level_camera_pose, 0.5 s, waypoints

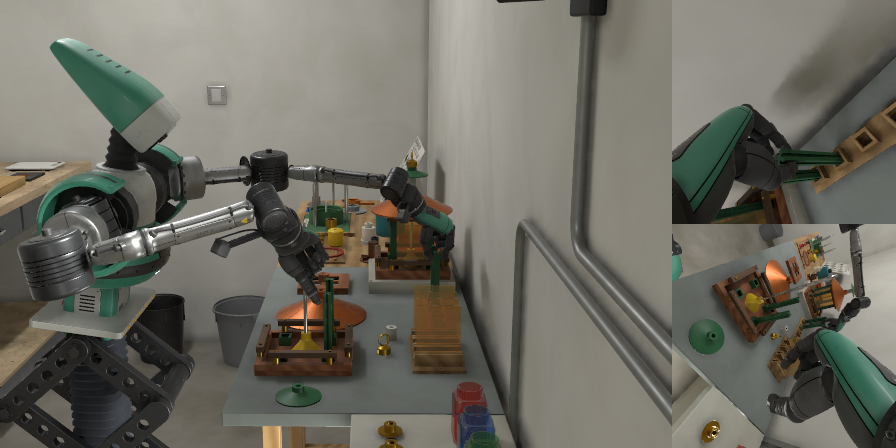R -46 459 1398, 46 89 4, -9 0 100, 23, tips 15 21 124, 15 73 125, 7 43 74, -10 40 66, -21 39 60. L 239 551 1952, 2 94 34, -100 0 6, 5, tips 15 -31 125, 16 -59 126, 6 -43 74, -10 -40 66, -22 -39 60. Base. Camera 700, 0 23 97, 100 1 0
R489615600546589504491500600023t500500500i500500500m500500500r500500500l500500500 L560638738502594534400500506005t500500500i500500500m500500500r500500500l500500500 B500500500

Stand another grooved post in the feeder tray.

Rl501500499 L560629738502594534400500506000t501488496i501511496m500500494r500500495l501500497
